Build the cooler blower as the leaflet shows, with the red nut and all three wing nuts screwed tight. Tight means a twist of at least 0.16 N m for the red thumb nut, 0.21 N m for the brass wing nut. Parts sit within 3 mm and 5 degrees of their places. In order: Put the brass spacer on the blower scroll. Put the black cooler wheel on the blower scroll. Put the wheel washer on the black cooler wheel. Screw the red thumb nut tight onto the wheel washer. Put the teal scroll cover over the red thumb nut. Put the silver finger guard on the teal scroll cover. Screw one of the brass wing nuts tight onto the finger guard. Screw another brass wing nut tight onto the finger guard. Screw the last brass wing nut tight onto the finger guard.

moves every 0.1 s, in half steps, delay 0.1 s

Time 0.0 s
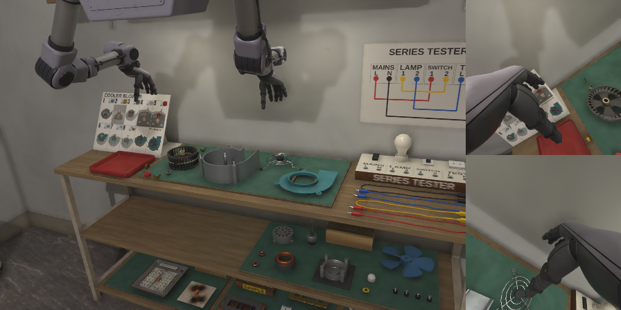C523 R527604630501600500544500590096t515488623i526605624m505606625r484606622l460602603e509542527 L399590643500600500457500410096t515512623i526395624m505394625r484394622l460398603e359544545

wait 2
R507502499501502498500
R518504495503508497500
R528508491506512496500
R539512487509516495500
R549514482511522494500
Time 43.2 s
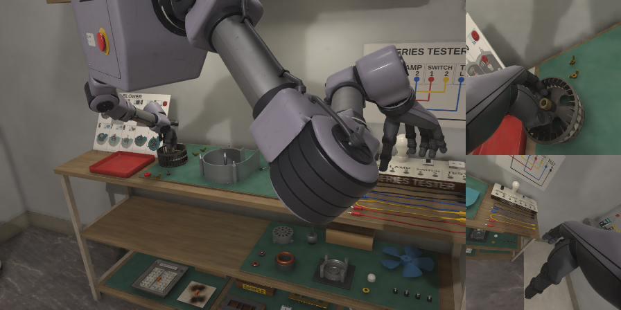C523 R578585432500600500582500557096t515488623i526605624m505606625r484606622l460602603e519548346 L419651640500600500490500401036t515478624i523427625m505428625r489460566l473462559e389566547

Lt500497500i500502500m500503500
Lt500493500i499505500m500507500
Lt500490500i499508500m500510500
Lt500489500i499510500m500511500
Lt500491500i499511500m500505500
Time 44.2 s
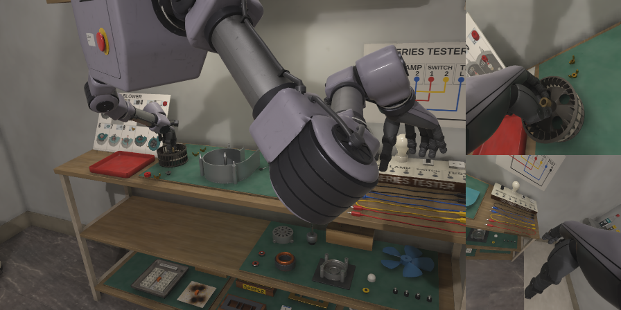C523 R578585432500600500582500557096t515488623i526605624m505606625r484606622l460602603e519548346 L419651640500600500490500401017t515468624i522435625m505437625r489460563l473462557e389566547

Lr500500497l500500498
Lr500500497l500500498
Lm500512495r500500497l500500498
hold
Lt502479493r500499497l500499498
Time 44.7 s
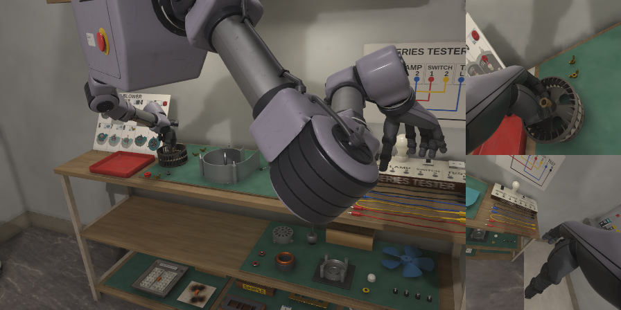C523 R578585432500600500582500557096t515488623i526605624m505606625r484606622l460602603e519548346 L419651640500600500490500401017t515469624i522436625m505438625r489460559l473462554e389566547

L500488500
L500468500
L506444496r500499499l500499498
L517426490t502478492
L533420480t502475490i499512496m500513494r500499499l500499499
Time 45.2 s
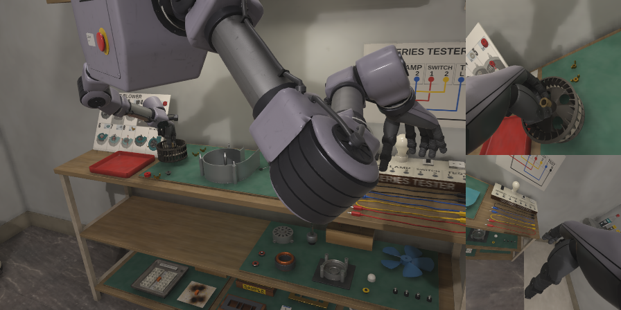C523 R578585432500600500582500557096t515488623i526605624m505606625r484606622l460602603e519548346 L420641638500600501490501400017t515469624i522436625m505438625r488458556l472461551e380559549

L548426471t503473489i499513496m500515493
L558438462r500499500
L567448457
L570456455
L576464453
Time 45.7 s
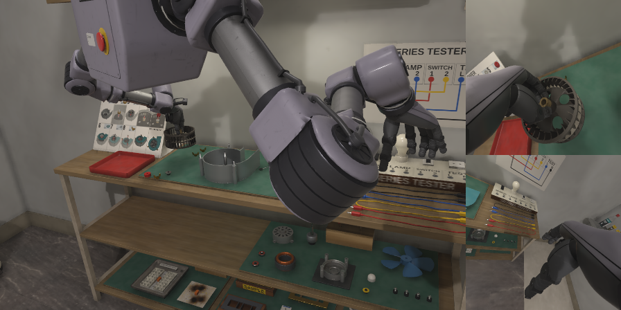C523 R578585432500600500582500557096t515488623i526605624m505606625r484606622l460602603e519548346 L435625629500600501490501400016t515468624i522436625m505438625r488457556l472460551e375552550

L577472451
L579478450
L580482448
L579488450
L579492450
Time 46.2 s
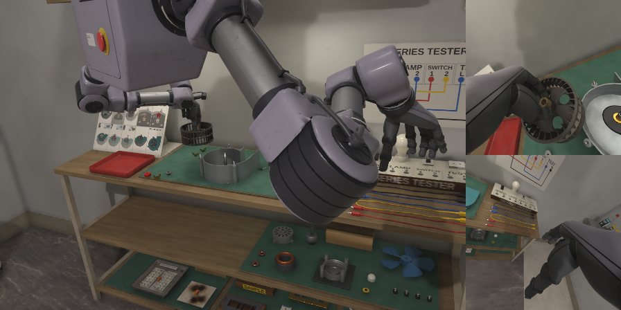C523 R578585432500600500582500557096t515488623i526605624m505606625r484606622l460602603e519548346 L455620615500600501490501400016t515468624i522436625m505438625r488457556l472460551e387568541

L580496448
L577502449
L579508450
L570514456
L552520466
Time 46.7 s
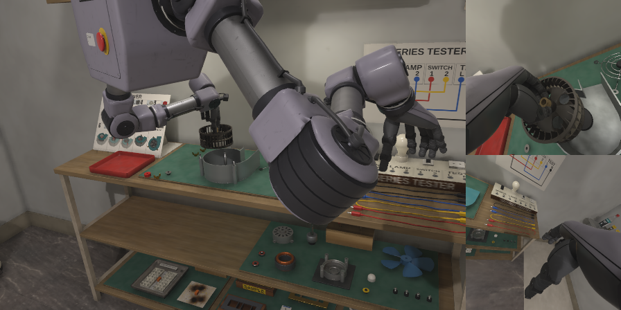C523 R579585431500600500582500557096t515488623i526605624m505606625r484606622l460602603e519548346 L476621602500600500490500400016t515468624i522436625m505438625r488457556l472460551e411583525

L528518482
L510510493
hold
hold
hold
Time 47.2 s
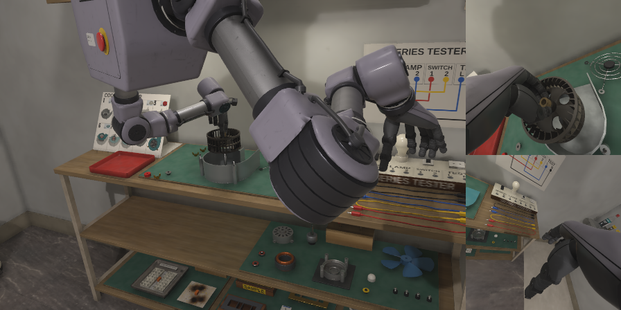C523 R578585432500600500582500557096t515488623i526605624m505606625r484606622l460602603e519548346 L479623600500600500490500400016t515468624i522436625m505438625r488457556l472460551e416585521

hold
L498510499
L498522499
L498524499
L498518499
L498516499
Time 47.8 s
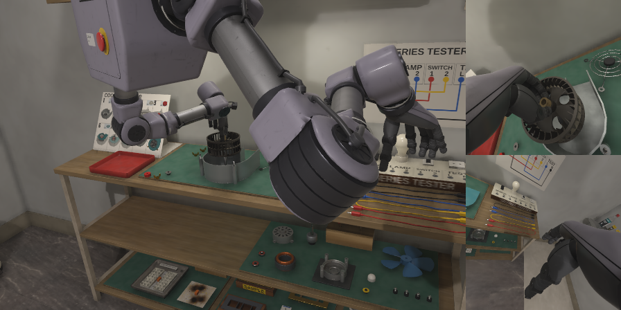C523 R578585432500600500582500557096t515488623i526605624m505606625r484606622l460602603e519548346 L479628600500600500490500400016t515468624i522436625m505438625r488457556l472460551e415585520

L500520500
L500528500
L502536501t502474490
L500540500
L500540500
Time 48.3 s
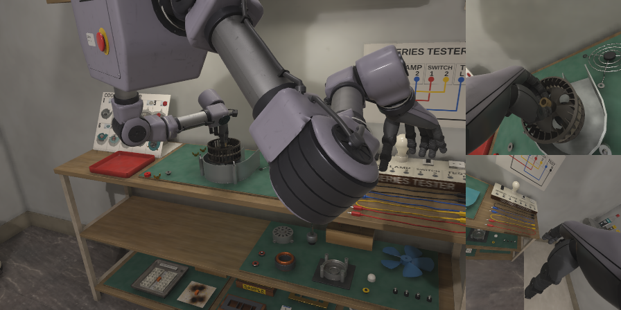C523 R578585432500600500582500557096t515488623i526605624m505606625r484606622l460602603e519548346 L479636600500600500490500401016t515468624i522436625m505438625r488457556l472460551e417585519

L499540502
L500542500
L501540498
L501534498
L498526499
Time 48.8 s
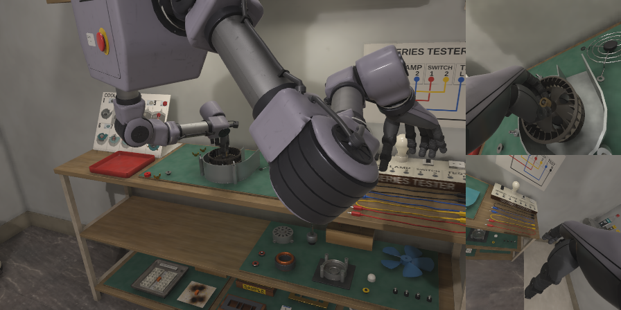C523 R578585432500600500582500557096t515488623i526605624m505606625r484606622l460602603e519548346 L479646600500600500490500401016t514468624i522436625m505438625r488457556l472460551e419586518

L498516499
L500508500
hold
hold
hold
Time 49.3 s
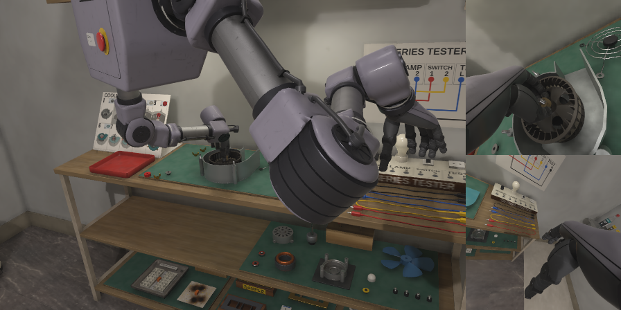C523 R578585432500600500582500557096t515488623i526605624m505606625r484606622l460602603e519548346 L479648600500600500490500400017t514468624i522436625m505438625r488457556l472460551e419586518

L498500499t501486496i500507498m500508497
Lt500501500i500501500m500501500
Li500499500m500499500
hold
Lt500500499i500499500m500499500
Lt500501500i500499500
Lt500505500i500495500m500495500
Lt500505500i501494499m500493499r500502504l500501504
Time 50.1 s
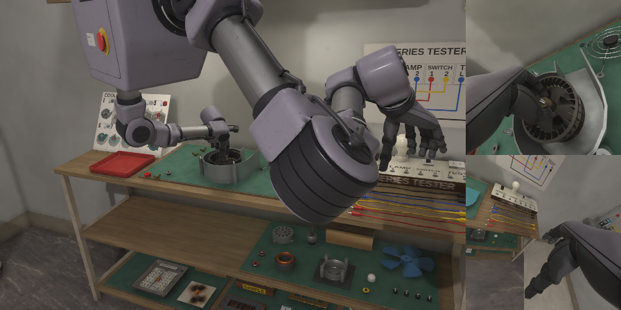C523 R578585432500600500582500557096t515488623i526605624m505606625r484606622l460602603e519548346 L479648600500600500490500400024t515472624i522433625m505435626r488457556l472460551e419586518

Li500496500m500495499r500501505
Li500499500m500499500r500501505l500501505
Li500502500r500501505l500501504
Li500502500r500501505l500501504
Lr500501504
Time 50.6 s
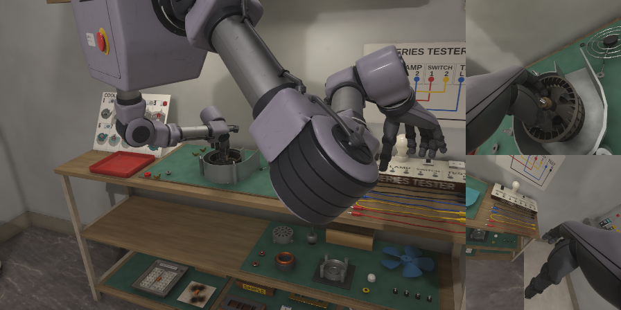C523 R578585432500600500582500557096t515488623i526605624m505606625r484606622l460602603e519548346 L479648600500600500490500400031t514476624i523430625m505431625r489459564l473462558e419586518

hold
hold
L500482500t501504501i500496500m500496500
L500462500
L497448501500498500500
L488444501t500501500
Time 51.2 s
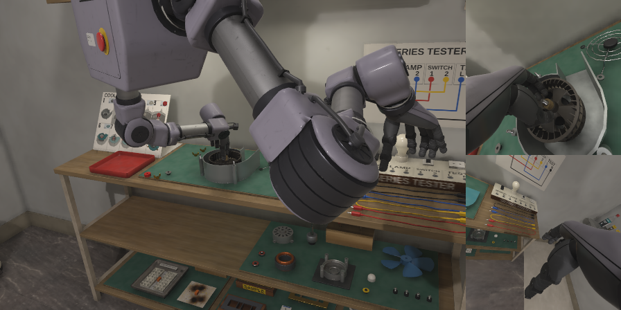C523 R578585432500600500582500557096t515488623i526605624m505606625r484606622l460602603e519548346 L478643600500600501490501400037t515479625i523427625m505427625r489460566l473462559e417586518

L461440505500494500500
L430446506500488500500
L407462507497484501500
L397478509497482501500
L395490510500482500500
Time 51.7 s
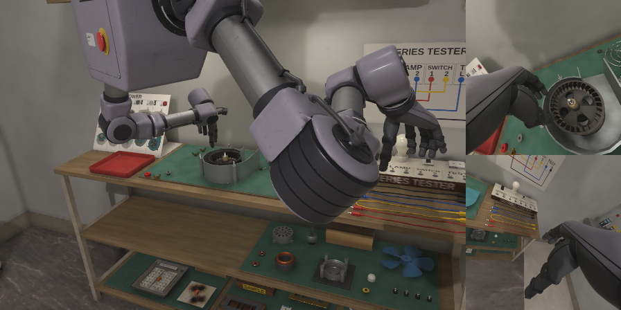C523 R578585432500600500582500557096t515488623i526605624m505606625r484606622l460602603e519548346 L463631601500600500500500400038t515479625i523426625m505427626r489460566l473462559e397580524

L393500509500482500500
L393512509500482500500
L398522512500484500500
L402536509499484502500
L407548507499484502500
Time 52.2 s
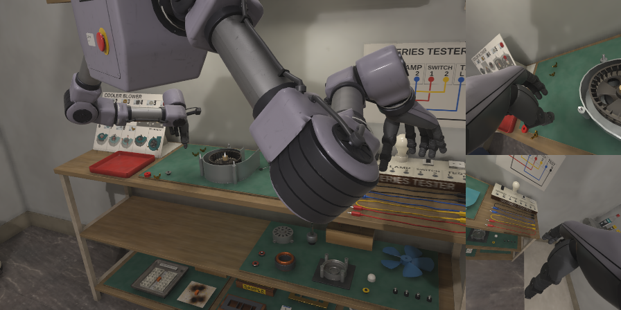C523 R578585432500600500582500557096t515488623i526605624m505606625r484606622l460602603e519548346 L435633604500600500515500401038t515479625i523426625m505427626r489460566l473462559e374564531

L421564506500486500500
L438572506500490500500
L466564502500494500500
L485548500
L496526500
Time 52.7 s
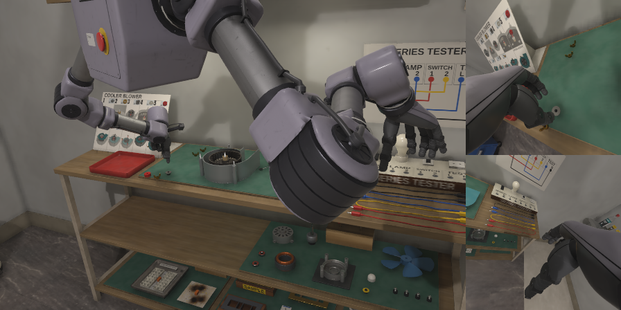C523 R578585432500600500582500557096t515488623i526605624m505606625r484606622l460602603e519548346 L420649605500600499525499403038t515480625i523426625m505427625r489460566l473462559e374566528

hold
hold
hold
hold
L500520500
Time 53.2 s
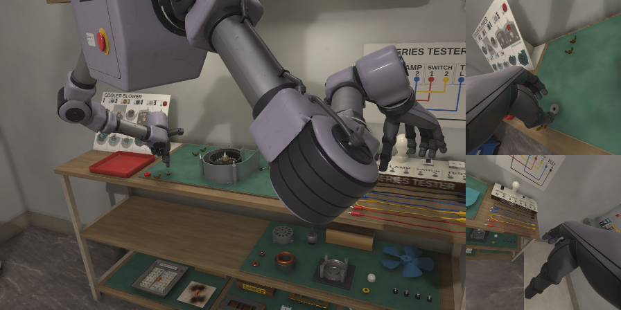C523 R578585432500600500582500557096t515488623i526605624m505606625r484606622l460602603e519548346 L419651605500600500525500403038t515479625i523426625m505427625r489460566l473462559e375567527

L500540500
L501548498
L501542498
L500530500
L500518500
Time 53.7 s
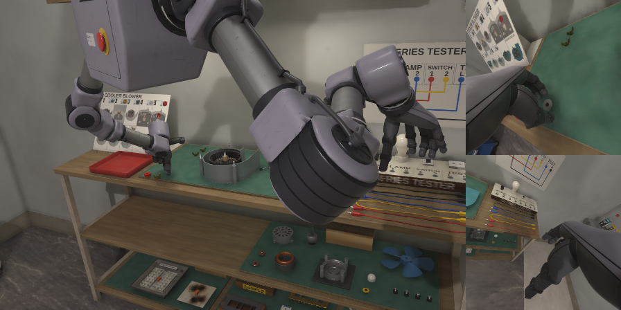C523 R578585432500600500582500557096t515488623i526605624m505606625r484606622l460602603e519548346 L419661605500600500525500403038t515479625i523426625m505427625r489460566l473462559e382572524

L498510499
hold
L500500500
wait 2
Lt500496500i500503500m500504500
Lt500492500i499506500m500507500
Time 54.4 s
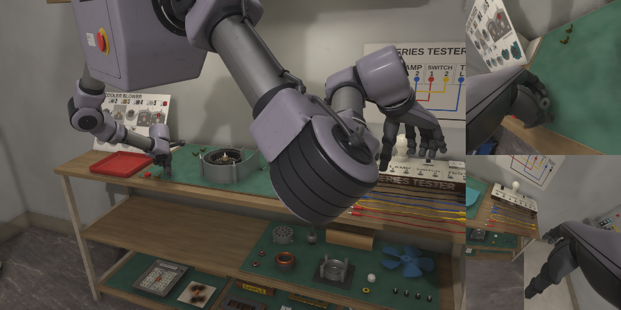C523 R578585432500600500582500557096t515488623i526605624m505606625r484606622l460602603e519548346 L419662605500600500525500403037t515479625i523427625m505428625r489460566l473462559e383573524

Lt500490500i499509500m500510500
Lt500495500i499510500m500506500
Lt500496500i500505500m500506500
Lt500499500i500500499m500501500
Lt500494498i500501499m500502498r500500499
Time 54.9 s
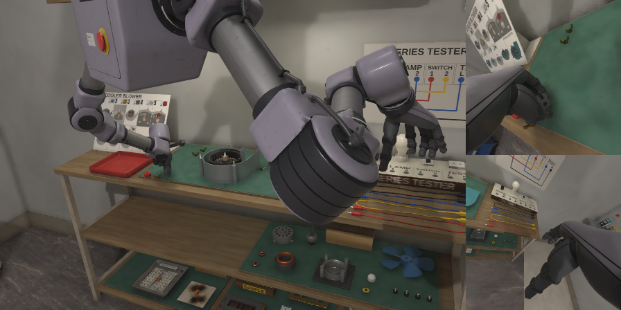C523 R578585432500600500582500557096t515488623i526605624m505606625r484606622l460602603e519548346 L419662605500600500525500403021t515472625i522436625m505437626r489460566l473462559e383573524

Lt501490497i500503499m500504498r500500497l500500497
Lt500492498m500503499
Lt500495499r500500497
Lt500496499r500500497l500500498
Li500503500l500500498
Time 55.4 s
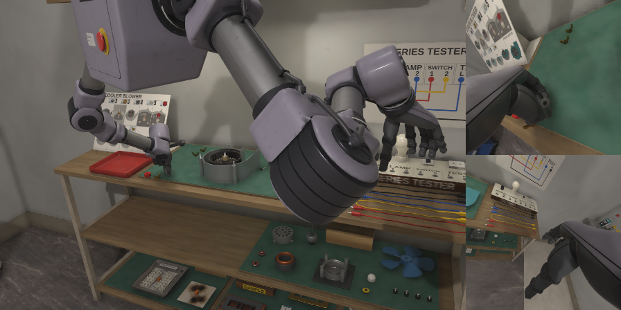C523 R578585432500600500582500557096t515488623i526605624m505606625r484606622l460602603e519548346 L419662605500600500525500403019t515470624i522436625m505437625r489460562l473462556e383573524

Lr500499497
L500488500
L500470500l500499499
L506444501
L516420498
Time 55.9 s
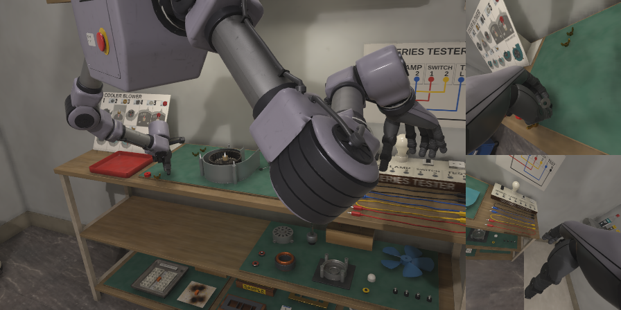C523 R578585432500600500582500557096t515488623i526605624m505606625r484606622l460602603e519548346 L420656605500600500525500403019t515471624i522436626m505437625r488459559l473461554e379570525

L536408498
L556410496t501493498i500503499r500499499l500499499
L579420494t501492498m500503499r500499498
L595434492m500504498l500499498
L606452492i500504498r500499498
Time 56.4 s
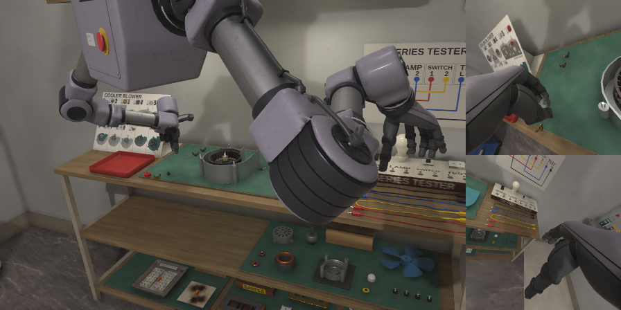C523 R578585432500600500582500557096t515488623i526605624m505606625r484606622l460602603e519548346 L436635604500600500525500403019t515470624i522436625m505437625r488458557l472460552e379569529

L609466491i500504499
L614476489t500496499i500502500m500502500l500500499
L617488488i500501500
L613502491t499504502i500499501m500499502r500503510l501502508
L611516492m500498501
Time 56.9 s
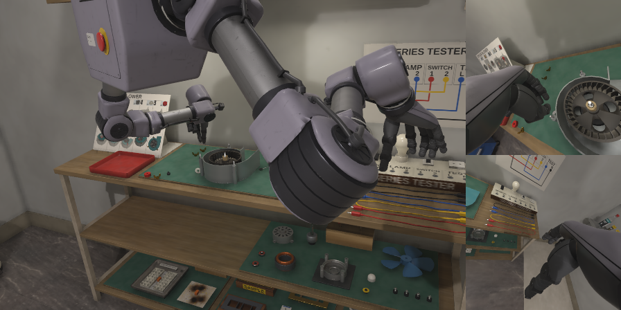C523 R578585432500600500582500557096t515488623i526605624m505606625r484606622l460602603e519548346 L465630601500600500525500403008t515463623i522440625m505441624r488458558l473461553e410584522

L591526492t500498500i500502500m500501500r500501505l500501505
L551522494t500500501i500501500m500501500r500500502l500500502
Lt500501500m500499500
hold
hold
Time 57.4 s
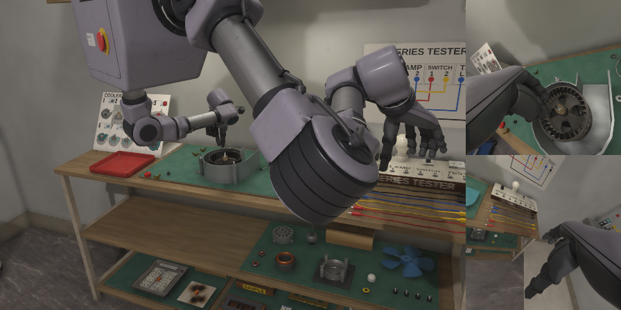C523 R578585432500600500582500557096t515488623i526605624m505606625r484606622l460602603e519548346 L477633600500600500525500403011t515466624i522440625m505440625r489460566l473462559e424586519

hold
L500500500t500501500i500499500
Lt500506502i501492502m500504497
Lt500517503i502477504m500515484
Lt500532502i503471502m500519465
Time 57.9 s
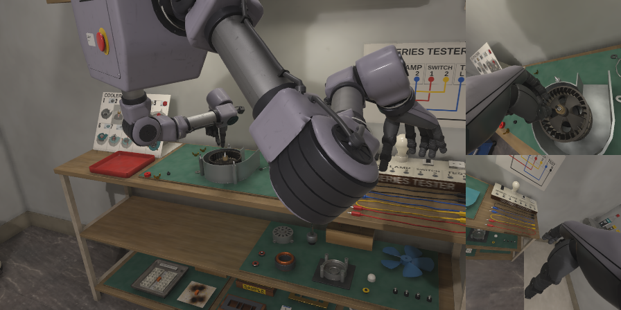C523 R578585432500600500582500557096t515488623i526605624m505606625r484606622l460602603e519548346 L477633600500600500525500403021t515473626i523429628m505446619r489460566l473462559e424586519

Lt501535498i503472498m500511463
Lt501525497i502478496m500502472
Lt500515497m500499486
hold
Lm500499496
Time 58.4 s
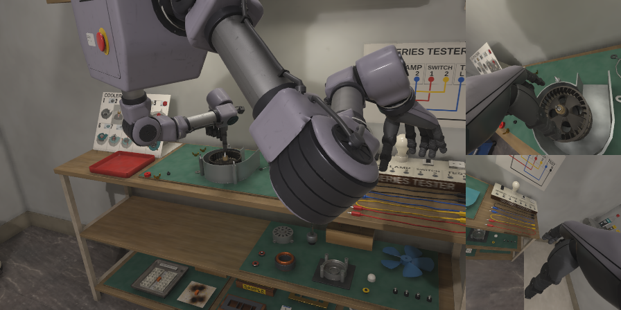C523 R578585432500600500582500557096t515488623i526605624m505606625r484606622l460602603e519548346 L477633600500600500525500403069t515511624i526396625m505457577r489460566l473462559e424586519

hold
Lt500501500
hold
Lt500495501i500503501
L500484500t500491502i499506501
L498462499t500489501i499509500
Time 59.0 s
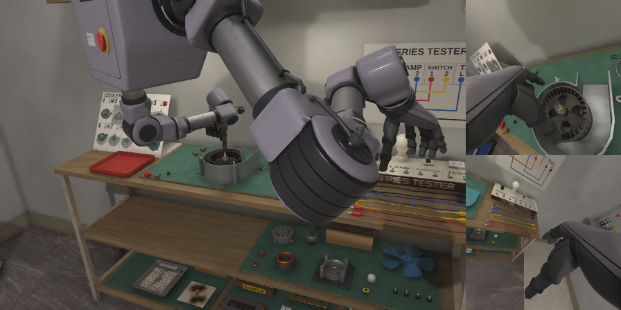C523 R578585432500600500582500557096t515488623i526605624m505606625r484606622l460602603e519548346 L477632600500600500525500403066t515508624i525399626m505456574r489460566l473462559e424586519

L495432502500502500500t500489501i499510500
L492408503500506500500t500492500i499509497
L485394504500512500500i499510493
L476392505499516502500t500498496i500510489
L461400509499526502500t500495492i500509487
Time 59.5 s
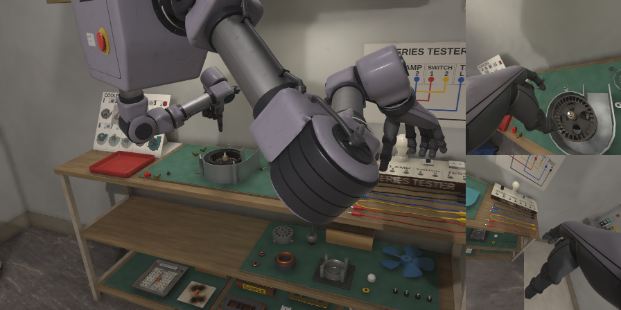C523 R578585432500600500582500557096t515488623i526605624m505606625r484606622l460602603e519548346 L474609601500600500517500402044t515496624i524418618m505456574r489460566l473462559e418584525

L445412515500538500500t500492488i499509491
L436450516500544500500t500491487i500504496
L435496513499544502500t500491491i500503499
L443530510498542499500t500495498i500501500
L448562508496538498500t500499502i500504499m500500499r500500499l500500499
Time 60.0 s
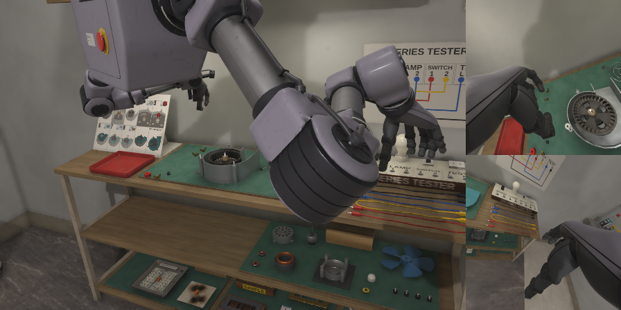C523 R579585432500600500582500557096t515488623i526605624m505606625r484606622l460602603e519548346 L459600604499600501481501402027t516482609i523426609m505456574r489460566l473462559e378558547

L455588508496532498500t500497499i500501500m500500501r500500501l500501500
L464608506499526497500t500499498i500502500m500500501r500500501
L472612505501520498500l500500501
L478614506501514498500t500498499
L485614504500510500500i500501500m500500499r500500499
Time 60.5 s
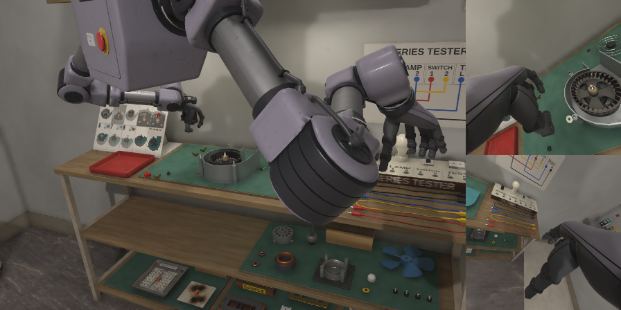C523 R578585432500600500582500557096t515488623i526605624m505606625r484606622l460602603e519548346 L450626606500600500460500408023t516481608i523429609m505456575r489460566l473463560e373559539

L490616502500506500500t500495499i500504499m500500497r500500497l500500498
L494610499501504498500t499500500i500500501m500500499r500500499l500500499
L496592498t500500501m500500501r500500501
L498564499502502501500i500498501l500500501
L499532502
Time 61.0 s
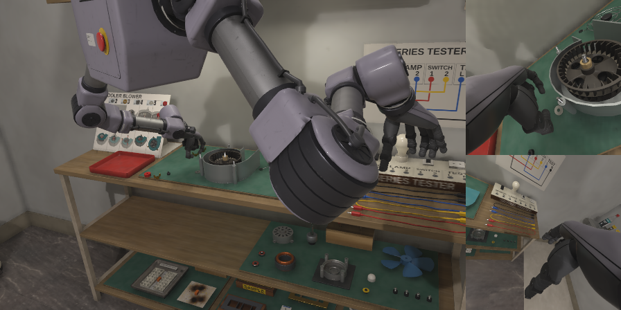C523 R578585431500600500582500557096t515488623i526605624m505606625r484606622l460602603e519548346 L449650606500600500457500410021t515478609i523429610m505456574r489460566l473462559e385573529

L498512499500500500500
L498502499t500500499
hold
hold
hold
L499516502503500499500
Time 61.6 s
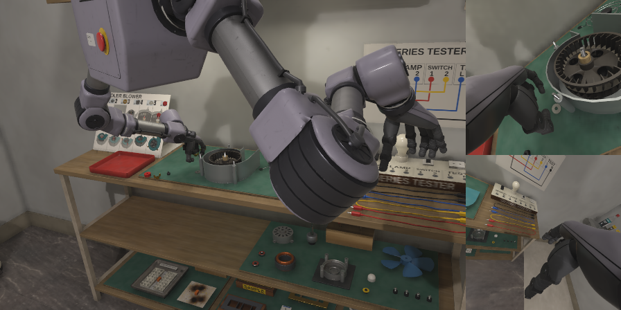C523 R578585432500600500582500557096t515488623i526605624m505606625r484606622l460602603e519548346 L448652606500600500457500410021t516478608i523429610m505456574r489460566l473462559e386574528

L498532504
L499544502503500499500
L497544503503500499500
L497540501503500499500
L498534499
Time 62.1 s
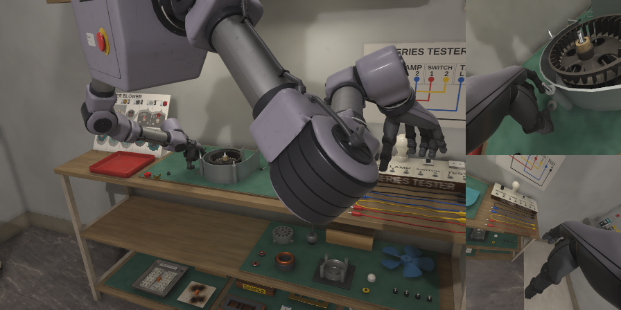C523 R578585432500600500582500557096t515488623i526605624m505606625r484606622l460602603e519548346 L448662607501600502457502410021t516478608i523429610m505456574r489460566l473462559e393577526

L500528500
L500522500
L500514500
L500510500
hold
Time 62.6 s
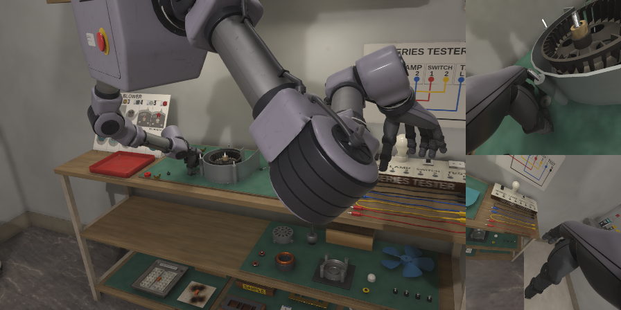C523 R578585432500600500582500557096t515488623i526605624m505606625r484606622l460602603e519548346 L448667607501600502457503410021t516478608i523429610m505456574r489460566l473462559e397579526

hold
Lt500500501
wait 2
Lt500497501i500504500
Lt500495501i500505500
Li500505499
Lt500496500i500505500
Li500505500
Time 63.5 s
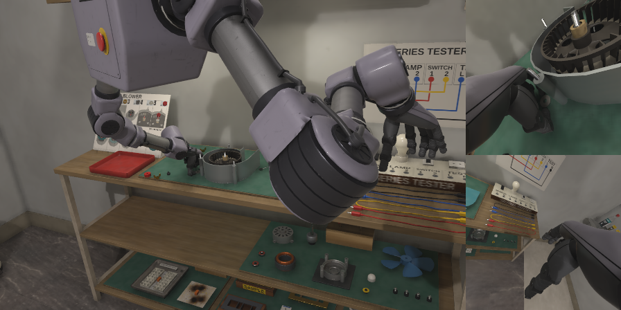C523 R578585432500600500582500557096t515488623i526605624m505606625r484606622l460602603e519548346 L448667607501600502457502410016t516476608i523434609m505456574r489460566l473462559e396579526

Lt500497500i500502500
Lt500497500i500498500
Lt500496500
Lt500496500
Lt500496500
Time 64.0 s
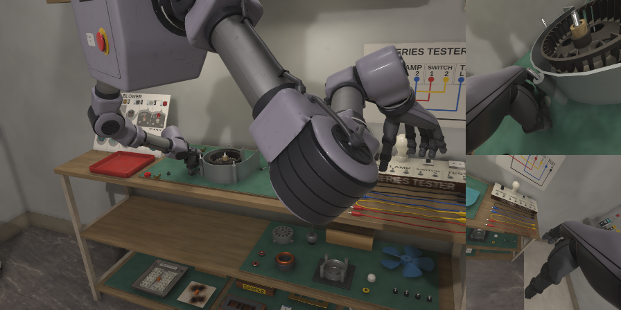C523 R578585432500600500582500557096t515488623i526605624m505606625r484606622l460602603e519548346 L448667607501600502457502410012t516472608i522436610m505456574r489460566l473462559e397579526

Lt500496501
hold
Lt500501500i500502499
Lt500499499i499504498m500500498r500500498l500500498
Lt500498499m500500497r500500497
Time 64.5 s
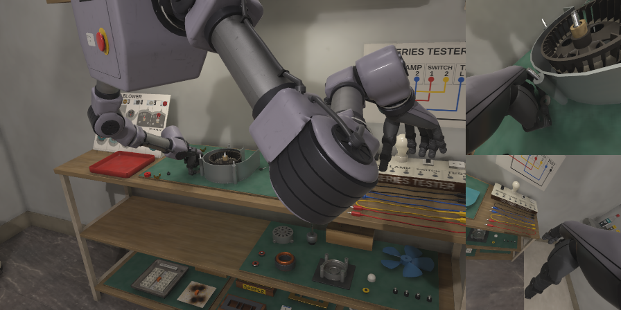C523 R578585432500600500582500557096t515488623i526605624m505606625r484606622l460602603e519548346 L448667607501600502457503410009t516470608i522436609m505456574r489460566l473462559e397579526

Li500503499m500500497r500500497l500500497
Lt501496499m500500497r500500497
Lm500500497r500500497l500500498
Lm500500497r500500497l500500498
L500500500m500500497r500500497l500500498
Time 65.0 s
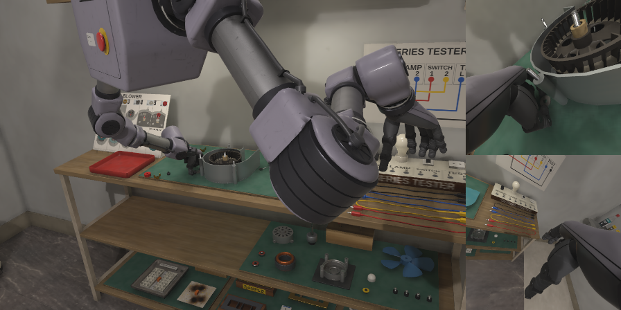C523 R578585432500600500582500557096t515488623i526605624m505606625r484606622l460602603e519548346 L448667607501600502457503410009t516470608i522436609m505456569r489460561l473462556e397579526

L500496500
L500490500i500504499m500500497r500499498l500499498
L500484500
L500482500
L500480500
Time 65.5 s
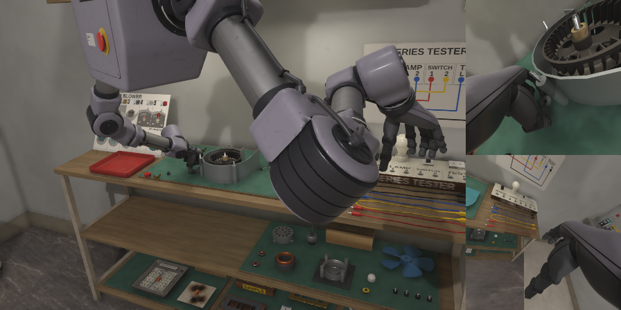C523 R578585432500600500582500557096t515488623i526605624m505606625r484606622l460602603e519548346 L448665607501600502457503410009t516470608i522436610m505456565r488459558l473462553e394578526

L500482500t500496499m500499499r500499500l500499499
L502486501
L500492500
hold
hold
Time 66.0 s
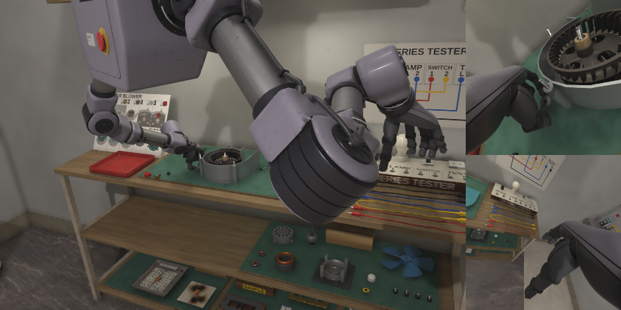C523 R578585432500600500582500557096t515488623i526605624m505606625r484606622l460602603e519548346 L448661607501600502457503410009t515470608i522437610m505455564r488458558l472461552e392577526

hold
L502482501
L502462501
L499446502
L497444501
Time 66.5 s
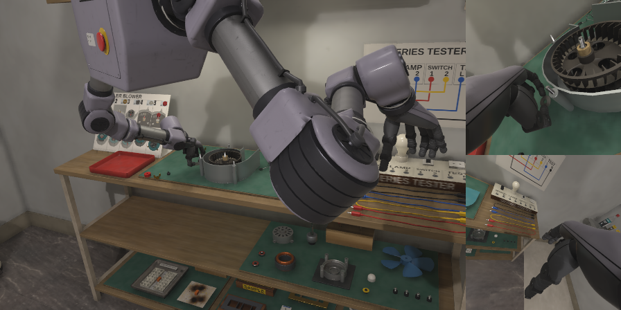C523 R578585432500600500582500557096t515488623i526605624m505606625r484606622l460602603e519548346 L448654607501600503457503410009t515470608i522437610m505455564r488458558l472461552e388575527

L500442500
L500440500
L502438501
L504438500
L528434495
